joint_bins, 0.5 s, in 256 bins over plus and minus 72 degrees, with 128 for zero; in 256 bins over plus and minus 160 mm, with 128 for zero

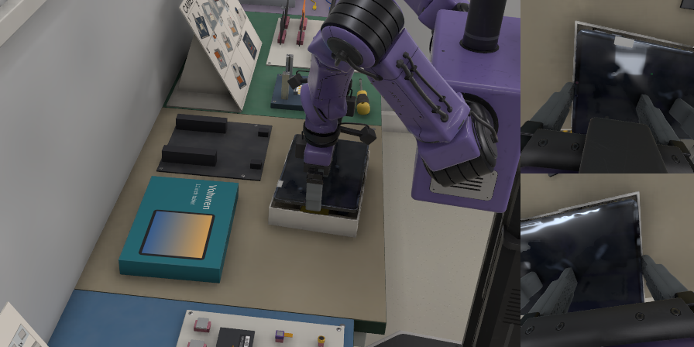R joints 123 39 58 138 82 69 69, 311 -81 71, -1 12 -99, 2 -99 -12, 94. L joints 148 21 39 139 -46 -41 89, 308 84 72, 0 -11 -99, 2 -99 11, 94. Torso joints 680. Base. Camera 163 1315 919, 17 -81 -55, -97 -23 3

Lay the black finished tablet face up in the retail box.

127 126 125 127 126 125 129 254 126 125 126 128 124 132 129 255 128 128 128 128
